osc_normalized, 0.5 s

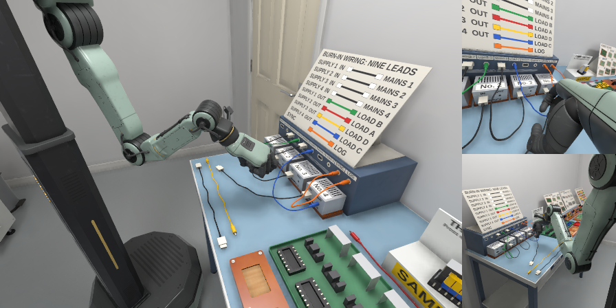R 314 -496 100, 31 8 -95, 24 -97 -1, 16, tips 23 32 129, 23 81 130, 8 53 89, -13 48 80. Base. Camera -209 -826 547, 64 55 -53, 63 -77 -4

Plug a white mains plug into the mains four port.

[-0.018, 0.389, -0.087, 0.013, -0.013, 0.575, 0.72, 0.000, 0.000, 0.000, 0.000, 0.000, 0.000, 0.000, 0.000, 0.000, 0.000, 0.000, 0.000, 0.000, 0.000, 0.000]
